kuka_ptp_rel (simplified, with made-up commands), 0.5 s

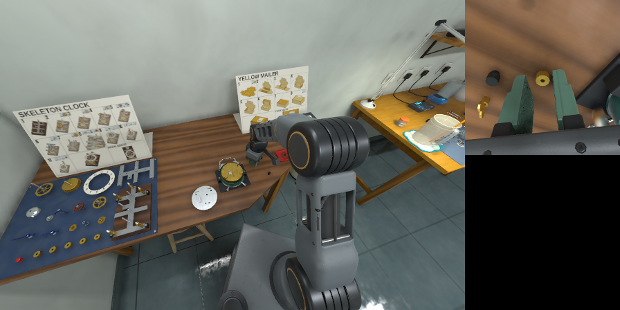R joints -28 31 104 0 45 -44, 463 216 34, 0 0 -100, -95 31 0, 24. Torso joints 472. Base. Head 17 52. Camera 12 189 643, 59 18 -79, 29 -96 0

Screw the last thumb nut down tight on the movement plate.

PTP_REL {A1 -0.01, A2 1.78, A3 0.22, A4 0.01, A5 -2.01, A6 0.00}
